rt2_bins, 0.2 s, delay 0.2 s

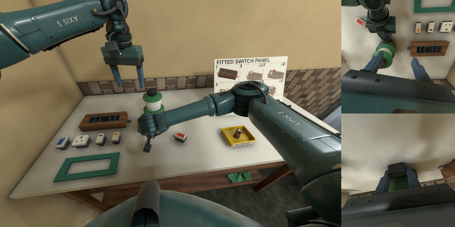R 508 7 821, 64 -5 -77, 7 100 -1, 40. L 521 73 1052, 1 0 -100, 27 96 0, 73. Base. Head -9 41. Camera 112 -12 1251, 74 -11 -66, -15 -99 0

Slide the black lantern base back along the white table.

0 154 128 128 128 128 128 183 115 157 132 128 128 128 73 128 128 128 128 128
